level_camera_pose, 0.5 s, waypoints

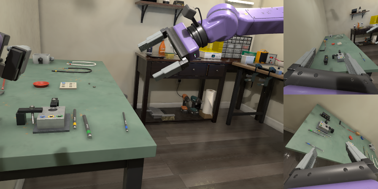R 31 91 591, -84 54 -3, -43 -64 64, 94. L -193 34 259, -32 9 94, 90 33 28, 94. Camera 259, 3 30 95, 100 -8 0
R508523398416554497457436564094 L452508315468509594590533528094

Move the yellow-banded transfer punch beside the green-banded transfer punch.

R497535386446584507419446522094
